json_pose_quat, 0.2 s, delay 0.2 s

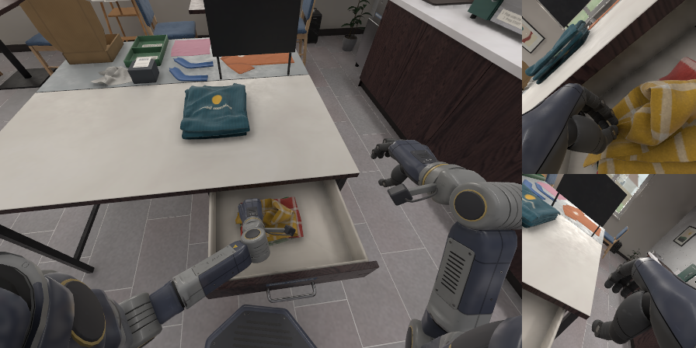R 469 -254 1021, 40 7 -91, 90 15 40, 52, tips 15 13 124, 21 80 126, 4 80 125, -13 81 122, -27 83 109. L 479 60 714, 31 7 -95, -93 -20 -32, 0, tips 17 -44 122, 22 -57 126, 4 -56 125, -12 -51 122, -28 -53 109. Base. Head 5 52. Camera 107 6 1430, 61 5 -79, 9 -100 0
{"right": {"position": [0.469, -0.254, 1.021], "rotation": [0.133, 0.632, 0.747, 0.158], "gripper": 0.052, "thumb": [0.015, 0.013, 0.124], "index": [0.021, 0.080, 0.126], "middle": [0.004, 0.080, 0.125], "ring": [-0.013, 0.081, 0.122], "little": [-0.027, 0.083, 0.109]}, "left": {"position": [0.479, 0.060, 0.714], "rotation": [0.126, -0.769, 0.619, -0.099], "gripper": 0.000, "thumb": [0.017, -0.044, 0.122], "index": [0.022, -0.057, 0.126], "middle": [0.004, -0.056, 0.125], "ring": [-0.012, -0.051, 0.122], "little": [-0.028, -0.053, 0.109]}, "base": [0.000, 0.000, 0.000], "head": [0.087, 0.907]}

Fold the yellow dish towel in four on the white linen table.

{"right": {"index": [0.021, 0.081, 0.126], "middle": [0.004, 0.081, 0.125], "little": [-0.027, 0.084, 0.109]}, "left": {"position": [0.477, 0.058, 0.712], "rotation": [0.087, -0.774, 0.623, -0.070], "thumb": [0.017, -0.058, 0.116], "index": [0.020, -0.045, 0.121], "middle": [0.004, -0.052, 0.122], "ring": [-0.012, -0.052, 0.122]}}
